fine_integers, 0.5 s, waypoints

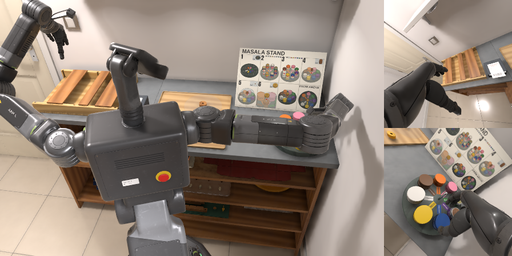R 164 -731 106, -5 3 -100, 100 -8 -6, 63, tips 15 7 125, 24 86 126, 6 85 125, -10 41 62, -22 39 56. L 492 241 466, 1 0 -100, -100 2 -1, 96, tips 15 12 123, 21 -106 124, 4 -106 125, -13 -107 122, -28 -104 102. Base. Camera -759 -54 1053, 74 -12 -66, -20 -98 -5
16422,-73140,10615,-22680,-20902,299,6296,1492,731,12452,2353,8552,12571,603,8504,12504,-994,4090,6169,-2173,3914,5587,49197,24135,46623,-21965,22405,-62,9600,1507,1200,12308,2109,-10566,12423,398,-10620,12530,-1253,-10689,12155,-2813,-10438,10222,0,0,0

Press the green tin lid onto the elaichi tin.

24270,-58859,12384,-20577,-23103,335,6228,1495,822,12392,2350,8577,12570,601,8485,12504,-989,4090,6575,-2117,3823,5904,49237,24178,46594,-21969,22410,-64,9600,1507,1199,12309,2109,-10566,12424,398,-10619,12530,-1253,-10689,12155,-2813,-10438,10221,-16,5,0
